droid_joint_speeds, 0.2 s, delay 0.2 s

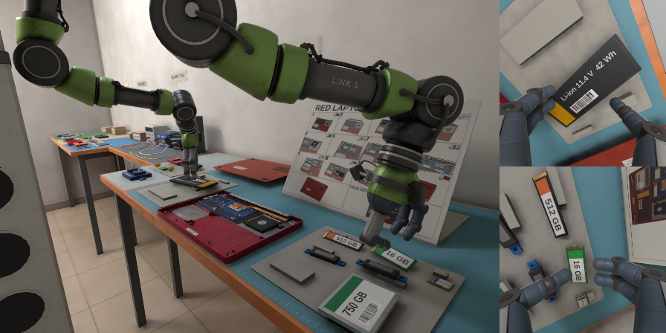R joints 35 4 72 -7 -101 -26, 391 -424 835, 26 4 -96, 95 -19 25, 27, tips 0 -23 129, 12 21 131, -12 22 131. L joints -8 -17 95 -38 -61 -107, 372 238 853, -1 -2 -100, 62 79 -2, 79, tips 0 49 146, 12 -47 147, -12 -48 147. Torso joints 816. Base. Camera -71 -600 1089, 62 75 -24, 76 -65 -5

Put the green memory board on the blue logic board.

[-0.03, 0.06, -0.13, -0.07, 0.03, 0.02, 0.78, 0.000, 0.000, 0.000, 0.000, 0.000, 0.000, 0.000, 0.000, 0.000, 0.00, 0.00, 0.00, 0.00, 0.00, 0.00, 0.37, 0.000, 0.000, 0.000, 0.000, 0.000, 0.000, 0.000, 0.000, 0.000, 0.000, 0.000, 0.000, 0.00]
